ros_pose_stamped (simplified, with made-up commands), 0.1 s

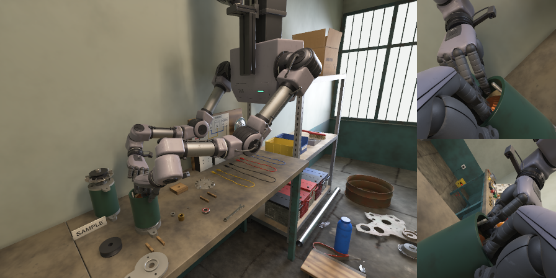R 621 -89 149, 37 30 -88, -10 95 28, 0, tips 15 40 123, 21 53 125, 5 55 124, -12 43 56, -28 40 50. L 612 8 150, 18 -25 -95, -12 95 -28, 0, tips 16 -40 123, 21 -54 125, 5 -56 125, -12 -43 56, -28 -40 51. Base. Camera 775 677 556, -53 -80 -29, -83 56 -6
right_pose: {position: {x: 0.6211, y: -0.0894, z: 0.1494}, orientation: {x: -0.020, y: 0.969, z: 0.150, w: 0.195}}
right_gripper: {position: 0.0000}
right_thumb: {thumb_x: 0.0153, thumb_y: 0.0397, thumb_z: 0.1232}
right_index: {index_x: 0.0210, index_y: 0.0530, index_z: 0.1247}
right_middle: {middle_x: 0.0050, middle_y: 0.0554, middle_z: 0.1243}
right_ring: {ring_x: -0.0118, ring_y: 0.0427, ring_z: 0.0557}
right_little: {little_x: -0.0277, little_y: 0.0401, little_z: 0.0503}
left_pose: {position: {x: 0.6118, y: 0.0082, z: 0.1498}, orientation: {x: -0.071, y: 0.985, z: -0.135, w: 0.079}}
left_gripper: {position: 0.0000}
left_thumb: {thumb_x: 0.0160, thumb_y: -0.0404, thumb_z: 0.1231}
left_index: {index_x: 0.0210, index_y: -0.0538, index_z: 0.1255}
left_middle: {middle_x: 0.0050, middle_y: -0.0561, middle_z: 0.1246}
left_ring: {ring_x: -0.0118, ring_y: -0.0429, ring_z: 0.0561}
left_little: {little_x: -0.0277, little_y: -0.0402, little_z: 0.0511}
base: {forward: 0.0000, left: 0.0000, turn_left: 0.000}

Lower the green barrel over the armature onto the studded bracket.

right_pose: {position: {x: 0.6238, y: -0.0904, z: 0.1484}, orientation: {x: -0.017, y: 0.968, z: 0.152, w: 0.197}}
right_thumb: {thumb_x: 0.0247, thumb_y: 0.0819, thumb_z: 0.0961}
right_index: {index_x: 0.0190, index_y: 0.0310, index_z: 0.1127}
right_middle: {middle_x: 0.0050, middle_y: 0.0304, middle_z: 0.1063}
right_ring: {ring_x: -0.0116, ring_y: 0.0423, ring_z: 0.0561}
right_little: {little_x: -0.0273, little_y: 0.0394, little_z: 0.0509}
left_pose: {position: {x: 0.6150, y: 0.0085, z: 0.1498}, orientation: {x: -0.072, y: 0.985, z: -0.136, w: 0.083}}
left_thumb: {thumb_x: 0.0252, thumb_y: -0.0807, thumb_z: 0.0970}
left_index: {index_x: 0.0190, index_y: -0.0250, index_z: 0.1086}
left_middle: {middle_x: 0.0050, middle_y: -0.0361, middle_z: 0.1117}
left_ring: {ring_x: -0.0117, ring_y: -0.0430, ring_z: 0.0561}
left_little: {little_x: -0.0276, little_y: -0.0403, little_z: 0.0512}
base: {forward: 0.0001, left: 0.0002, turn_left: 0.000}
